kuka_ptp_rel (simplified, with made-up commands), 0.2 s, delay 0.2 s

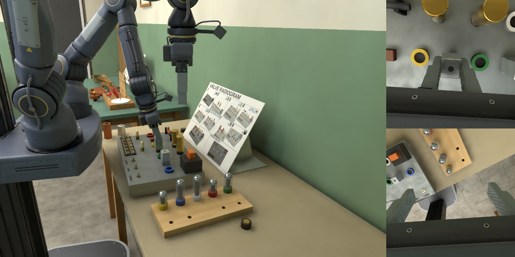R joints 7 9 0 92 -20 77 9, 421 -338 374, 0 1 -100, -21 -98 -1, 110. L joints -33 51 -2 119 -72 26 105, 390 19 106, 25 3 -97, 11 -99 0, 27. Torso joints 586. Base. Camera 292 -1012 538, 21 91 -35, 97 -22 1

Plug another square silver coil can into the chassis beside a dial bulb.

L: PTP_REL {A1 0.11, A2 0.13, A3 0.17, A4 -0.35, A5 0.32, A6 0.19, A7 -0.38}
L: GRIP(17.8)
